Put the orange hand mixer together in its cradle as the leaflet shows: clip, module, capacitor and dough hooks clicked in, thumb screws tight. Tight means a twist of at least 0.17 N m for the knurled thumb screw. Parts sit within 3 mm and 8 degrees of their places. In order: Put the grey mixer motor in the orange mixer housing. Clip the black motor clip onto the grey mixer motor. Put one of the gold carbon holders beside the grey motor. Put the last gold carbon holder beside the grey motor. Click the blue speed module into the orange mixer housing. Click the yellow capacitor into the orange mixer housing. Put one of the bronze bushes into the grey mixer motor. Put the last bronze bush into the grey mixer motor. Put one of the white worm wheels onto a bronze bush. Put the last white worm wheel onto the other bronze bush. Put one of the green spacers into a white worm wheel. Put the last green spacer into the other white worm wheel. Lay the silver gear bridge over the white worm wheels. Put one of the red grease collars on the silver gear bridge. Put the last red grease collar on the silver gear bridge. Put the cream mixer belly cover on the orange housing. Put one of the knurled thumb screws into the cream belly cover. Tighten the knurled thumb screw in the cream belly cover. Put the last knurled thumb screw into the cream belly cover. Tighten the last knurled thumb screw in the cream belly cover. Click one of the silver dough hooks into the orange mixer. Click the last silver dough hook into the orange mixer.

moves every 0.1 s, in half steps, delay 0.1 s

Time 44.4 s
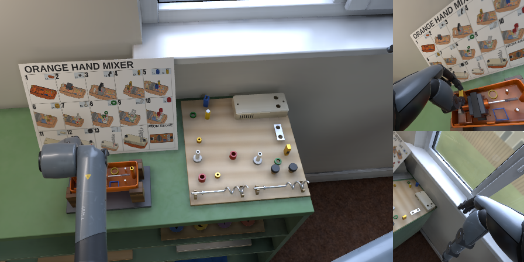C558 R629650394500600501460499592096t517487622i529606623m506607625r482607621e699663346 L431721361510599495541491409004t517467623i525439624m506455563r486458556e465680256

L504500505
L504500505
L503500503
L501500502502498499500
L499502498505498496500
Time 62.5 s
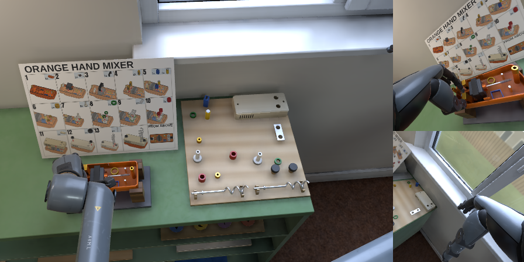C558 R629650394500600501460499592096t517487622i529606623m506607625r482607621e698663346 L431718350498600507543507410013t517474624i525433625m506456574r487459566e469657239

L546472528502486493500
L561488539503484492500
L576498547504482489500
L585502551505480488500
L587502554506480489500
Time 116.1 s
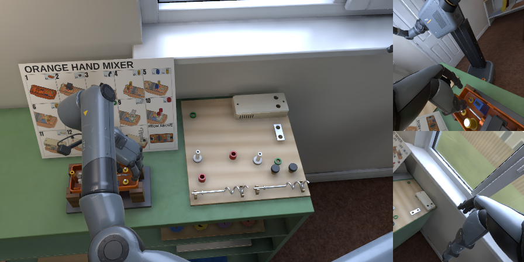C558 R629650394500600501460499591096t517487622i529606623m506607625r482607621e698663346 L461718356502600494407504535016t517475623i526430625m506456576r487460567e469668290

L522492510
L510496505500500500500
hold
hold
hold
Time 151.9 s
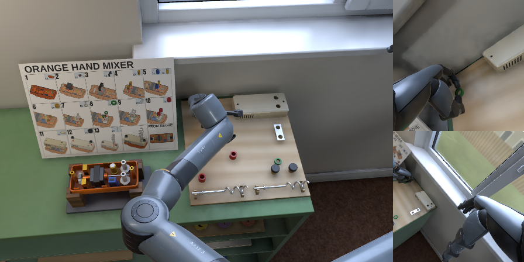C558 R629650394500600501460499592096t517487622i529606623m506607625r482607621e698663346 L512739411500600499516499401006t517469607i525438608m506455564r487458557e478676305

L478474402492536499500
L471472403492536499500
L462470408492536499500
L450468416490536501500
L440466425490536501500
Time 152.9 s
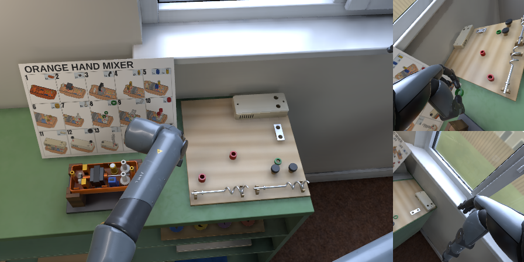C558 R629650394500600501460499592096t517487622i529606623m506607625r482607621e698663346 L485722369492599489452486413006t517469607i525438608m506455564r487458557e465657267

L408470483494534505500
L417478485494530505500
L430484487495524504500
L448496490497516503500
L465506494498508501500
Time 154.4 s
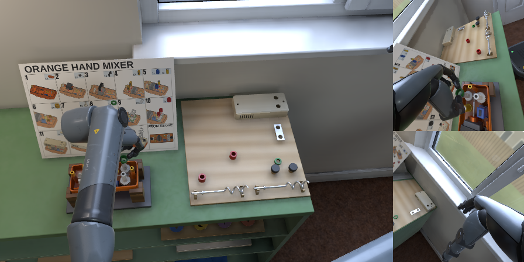C558 R629650394500600501460499592096t517487622i529606623m506607625r482607621e698663346 L457717364483598487427479435006t517469607i525438608m506455564r486457557e465657271

L497504497508500485500
L497502497508498485500
L499502498506498489500
L500504500503500495500
L501504502
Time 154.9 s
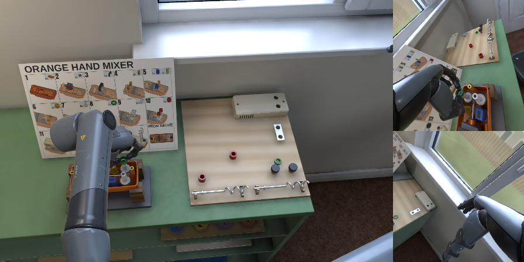C558 R629650394500600501460499592096t517487622i529606623m506607625r482607621e698663346 L457717364494600493426491433006t517469607i525438608m506455564r486457557e465659269

L501504502
hold
L497502497
L496502495
hold
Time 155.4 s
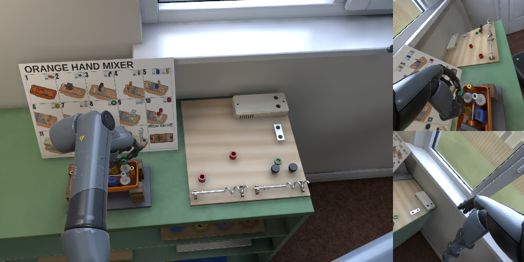C558 R629650394500600501460499592096t517487622i529606623m506607625r482607621e698663346 L457718364495600493426492433006t517469607i525438608m506455564r486457557e465659269

L499500498
L499500498
L499500498503500495500
L499500498506500489500
L496502498509500486500
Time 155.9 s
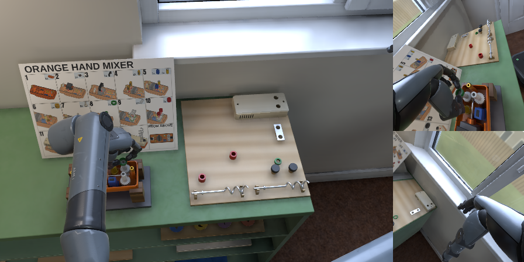C558 R629650394500600501460499592096t517487622i529606623m506607625r482607621e698663346 L456719363496600494426493433006t517469607i525438608m506455564r486457557e465659269

L497504500511500485500
L499504498512500484500
L499502498511500482500e500502497
L499504498509500486500
L500506500
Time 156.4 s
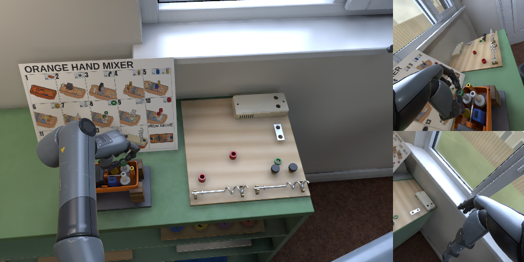C558 R629650394500600501460499592096t517487622i529606623m506607625r482607621e698663346 L456719363511599504426511433006t517469607i525438608m506455564r486457557e465661267

L500510500
L501510502
L501510502
L502510499
L502510499
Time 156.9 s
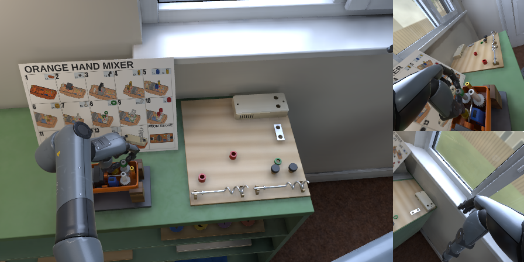C558 R629650394500600501460499592096t517487622i529606623m506607625r482607621e698663346 L456722364513599506427514434006t517469607i525438608m506455564r486457557e465662268

L500510500
L500510500
L500508500
L500506500
hold
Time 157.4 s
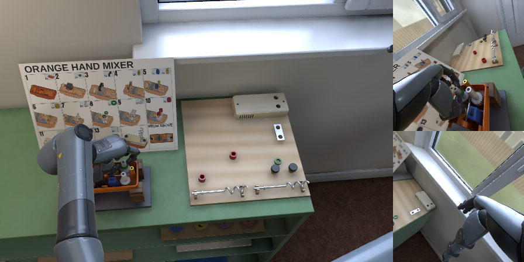C558 R629650394500600501460499592096t517487622i529606623m506607625r482607621e698663346 L457724363513599506427514433006t517469607i525438608m506455564r486457557e464663268

hold
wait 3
Lt501497499i500503498
Lt500501500i500501500
Li500499500
Lt500502500i500498500
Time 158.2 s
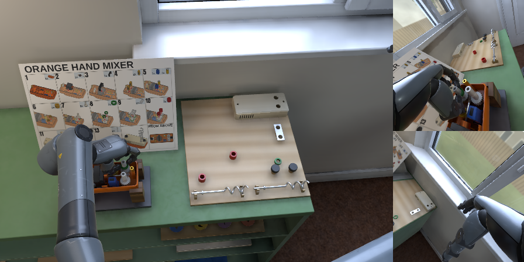C558 R629650394500600501460499592096t517487622i529606623m506607625r482607621e698663346 L457725363513599506427514434006t517469607i525438608m506455564r486457557e464663268

Lt500502500i500497500
Lt500504500i500496500m500500502r500501501
Lt500504500m500501505r500501505
Lm500502507
Lm500501507r500501505
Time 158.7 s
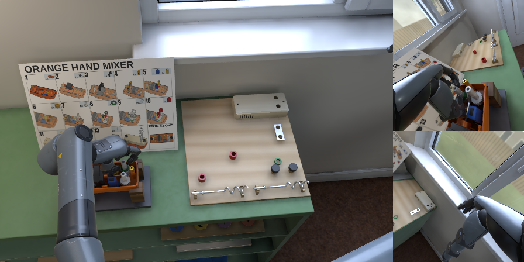C558 R629650394500600501460499592096t517487622i529606623m506607625r482607621e698663346 L457725363513599506427514434012t517473607i526434609m506455566r487458558e464663268

Lm500500506r500501505
L500490500r500501504
L502470499500498500500r500501503
L511454501500494500500m500500501
L527450503498486501500
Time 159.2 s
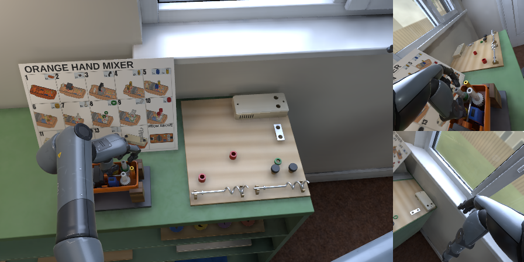C558 R629650394500600501460499592096t517487622i529606623m506607625r482607621e698663346 L457722363513599506427514433013t517474607i526433609m506456574r487459566e465662267

L548464506498480501500
L566488508498478501500
L583510512498474501500
L598520515498470501500
L604522515500470503500
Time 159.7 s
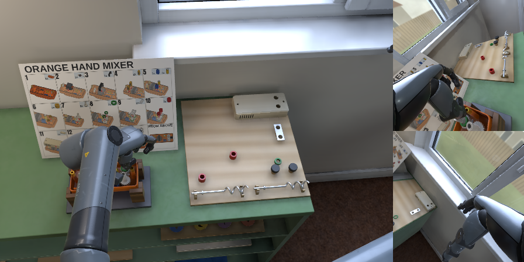C558 R629650394500600501460499592096t517487622i529606623m506607625r482607621e698663346 L471716365511599507440512421013t517474607i526433609m506456575r487460566e465656259

L608522514500468503500e503486495
L610522515498468501500e501492507
L611522517498468501500
L611524517498468501500
L611524517498468501500
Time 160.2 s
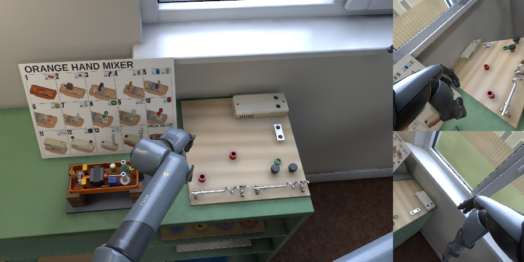C558 R629650394500600501460499592096t517487622i529606623m506607625r482607621e698663346 L499722369506600507465508407013t517474607i526433609m506456575r487460566e466655259

L608524517498466501500
L607522518500466500500
L608520520501466502500
L607522518500468503500e525560604
L608522517498468501500e539550614
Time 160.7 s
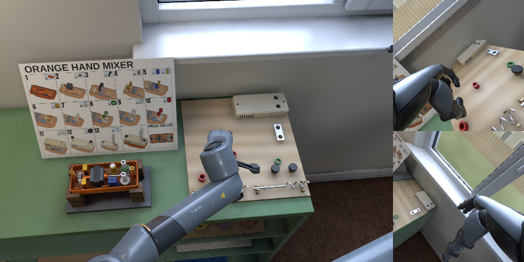C558 R629650394500600501460499592096t517487622i529606623m506607625r482607621e698663346 L528728374503600506495506400013t517474607i526433609m506456575r487460566e466669278

L607522518497468500500
L602522516497468500500
L594520516498472501500
L584520511498476501500
L573520510498478501500e571522568
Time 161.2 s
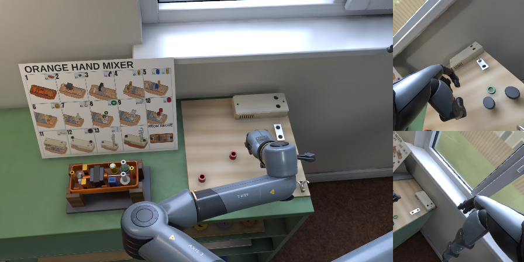C558 R629650394500600501460499592096t517487622i529606623m506607625r482607621e698663346 L556734378501600504523504403013t517474607i526433609m506456575r487460566e481682307

L558522508498482501500
L542524506500490500500
L525520504499494498500
L508510501500498500500
L502502499
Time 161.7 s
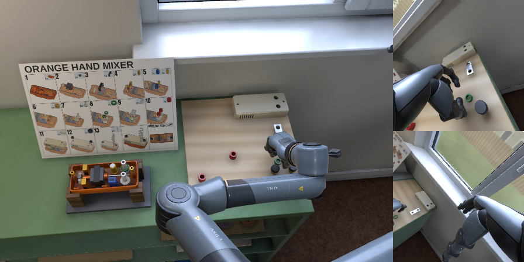C558 R629650394500600501460499592096t517487622i529606623m506607625r482607621e698663346 L570739380499600502537502407013t517474607i526433609m506456575r487460566e495688319

hold
hold
hold
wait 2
L500516500499500498500t500504500i500496500
L500532500
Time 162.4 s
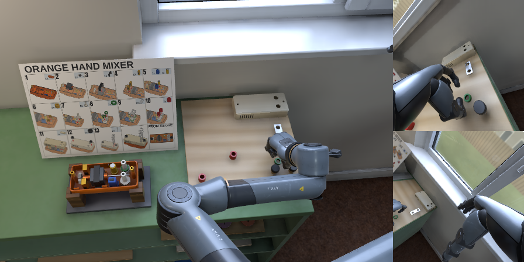C558 R629650394500600501460499592096t517487622i529606623m506607625r482607621e698663346 L570740380499600503537503407013t517474607i526433609m506456575r487460566e495688319

L500538500
L501532502
L500528500
L500522500
L500516500
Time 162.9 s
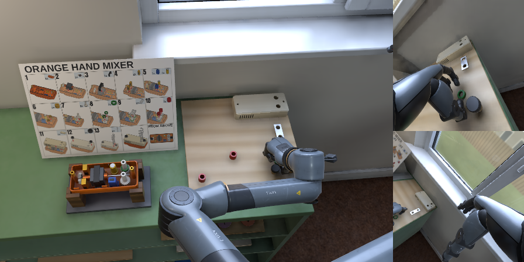C558 R629650394500600501460499592096t517487622i529606623m506607625r482607621e698663346 L570748380500600502537502407019t517478607i526429609m506456575r487460566e496692318

L500510500
hold
hold
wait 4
L500502500e500494503
hold
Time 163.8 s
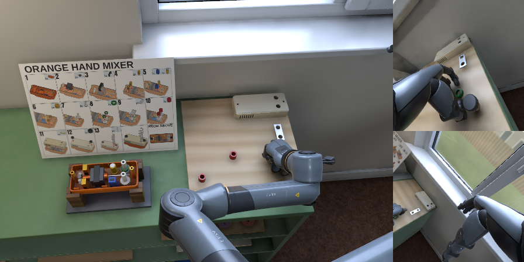C558 R629650394500600501460499592096t517487622i529606623m506607625r482607621e698663346 L570751380500600502537502407019t517478607i526429609m506456575r487460566e496693318

L500500500
hold
hold
Lt500501501
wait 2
Lt500500501i500501500
Lt500494500i499506500
Lt500489500i499511500
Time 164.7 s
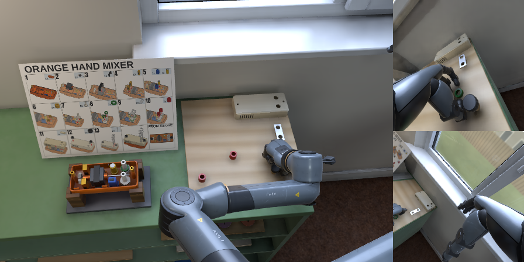C558 R629650394500600501460499592096t517487622i529606623m506607625r482607621e698663346 L571751380500600502537502407019t517478608i526430609m506456575r487460566e496692318

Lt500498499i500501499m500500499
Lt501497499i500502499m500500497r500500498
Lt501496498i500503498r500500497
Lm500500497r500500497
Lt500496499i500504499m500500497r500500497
